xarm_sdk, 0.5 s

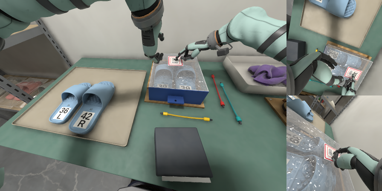R 706 -92 931, 9 16 -98, 48 86 18, 0, tips 27 66 80, 24 89 103, 4 33 54. L 585 32 1053, 83 -37 -42, 42 -10 90, 34, tips 13 -16 104, 18 -63 105, 4 -62 105. Base. Head 11 30. Camera 257 17 1189, 63 17 -76, 19 -98 -7
right.set_servo_cartesian([706.5, -92.4, 930.7, 169.6, 0.0, 150.6])
right.set_gripper_position(0)
right.move_thumb(27.3, 65.6, 79.7)
right.move_index(24.2, 89.3, 103.2)
right.move_middle(4.3, 33.5, 54.0)
left.set_servo_cartesian([585.2, 32.2, 1052.8, 115.2, 4.0, 68.0])
left.set_gripper_position(354)
left.move_thumb(12.5, -16.4, 104.4)
left.move_index(17.7, -62.8, 105.1)
left.move_middle(3.7, -62.4, 105.0)
base.move(0.0, 0.0, 0.0)
head.move(11.3, 30.0)

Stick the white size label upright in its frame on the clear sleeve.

right.set_servo_cartesian([706.3, -94.0, 919.7, 169.7, -0.1, 150.7])
right.move_thumb(27.3, 65.4, 78.9)
right.move_index(24.2, 92.0, 101.8)
right.move_middle(4.2, 33.4, 54.5)
left.set_servo_cartesian([586.0, 32.3, 1051.7, 115.3, 4.0, 68.1])
left.set_gripper_position(353)
left.move_thumb(12.7, -16.4, 104.6)
left.move_index(17.7, -62.1, 105.0)
left.move_middle(3.7, -62.4, 104.9)
base.move(-0.1, 0.0, 0.0)
